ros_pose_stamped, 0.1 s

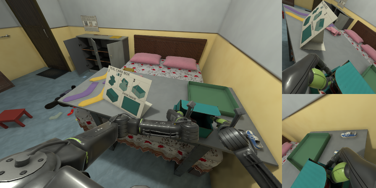R 574 -212 156, 74 44 -50, 35 -90 -27, 0, tips 16 39 124, 18 53 126, 6 45 63, -10 43 56, -22 42 51. L 547 -23 153, 80 -32 -52, -24 -95 22, 0, tips 15 -37 124, 16 -52 126, 7 -45 63, -10 -43 56, -22 -42 51. Base. Camera 101 31 625, 70 30 -65, 39 -92 0
right_pose: {position: {x: 0.5741, y: -0.2118, z: 0.1561}, orientation: {x: -0.861, y: -0.095, z: -0.455, w: 0.207}}
right_gripper: {position: 0.0000}
right_thumb: {thumb_x: 0.0158, thumb_y: 0.0385, thumb_z: 0.1242}
right_index: {index_x: 0.0184, index_y: 0.0530, index_z: 0.1260}
right_middle: {middle_x: 0.0063, middle_y: 0.0453, middle_z: 0.0628}
right_ring: {ring_x: -0.0098, ring_y: 0.0426, ring_z: 0.0557}
right_little: {little_x: -0.0221, little_y: 0.0421, little_z: 0.0509}
left_pose: {position: {x: 0.5467, y: -0.0233, z: 0.1527}, orientation: {x: 0.869, y: -0.053, z: 0.467, w: 0.155}}
left_gripper: {position: 0.0000}
left_thumb: {thumb_x: 0.0146, thumb_y: -0.0370, thumb_z: 0.1241}
left_index: {index_x: 0.0165, index_y: -0.0523, index_z: 0.1258}
left_middle: {middle_x: 0.0066, middle_y: -0.0453, middle_z: 0.0627}
left_ring: {ring_x: -0.0100, ring_y: -0.0432, ring_z: 0.0560}
left_little: {little_x: -0.0219, little_y: -0.0419, little_z: 0.0505}
base: {forward: 0.0000, left: 0.0000, turn_left: 0.000}

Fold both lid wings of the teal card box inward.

right_pose: {position: {x: 0.5677, y: -0.2148, z: 0.1408}, orientation: {x: -0.835, y: -0.147, z: -0.496, w: 0.188}}
right_thumb: {thumb_x: 0.0207, thumb_y: 0.0525, thumb_z: 0.1196}
right_index: {index_x: 0.0192, index_y: 0.0392, index_z: 0.1202}
right_middle: {middle_x: 0.0063, middle_y: 0.0446, middle_z: 0.0624}
right_ring: {ring_x: -0.0099, ring_y: 0.0421, ring_z: 0.0562}
right_little: {little_x: -0.0215, little_y: 0.0413, little_z: 0.0516}
left_pose: {position: {x: 0.5402, y: -0.0198, z: 0.1350}, orientation: {x: 0.844, y: -0.067, z: 0.516, w: 0.132}}
left_gripper: {position: 0.0001}
left_thumb: {thumb_x: 0.0124, thumb_y: -0.0518, thumb_z: 0.1186}
left_index: {index_x: 0.0190, index_y: -0.0358, index_z: 0.1197}
left_middle: {middle_x: 0.0066, middle_y: -0.0445, middle_z: 0.0632}
left_ring: {ring_x: -0.0102, ring_y: -0.0426, ring_z: 0.0558}
left_little: {little_x: -0.0215, little_y: -0.0419, little_z: 0.0504}
base: {forward: -0.0001, left: -0.0001, turn_left: 0.000}
